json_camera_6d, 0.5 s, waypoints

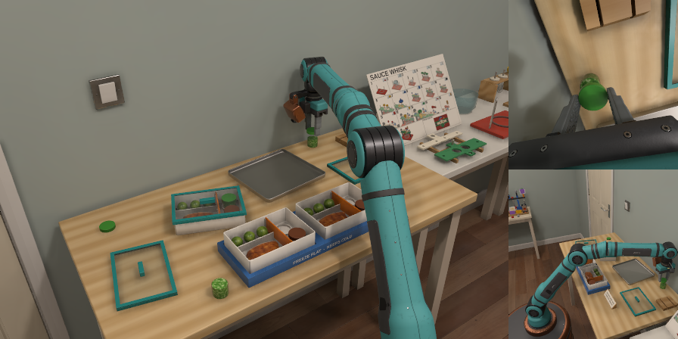R 214 -149 1690, 4 86 51, 49 43 -76, 44. Base. Camera 812, -4 -86 -51
{"arm": {"position": [0.214, -0.149, 1.690], "rotation": [0.868, -0.283, 0.407, 0.494, 0.428, -0.757], "gripper": 0.044}, "base": [0.000, 0.000, 0.000]}

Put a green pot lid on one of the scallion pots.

{"arm": {"position": [0.216, -0.117, 1.716], "rotation": [0.869, -0.282, 0.406, 0.493, 0.427, -0.758], "gripper": 0.034}, "base": [0.000, 0.000, 0.000]}
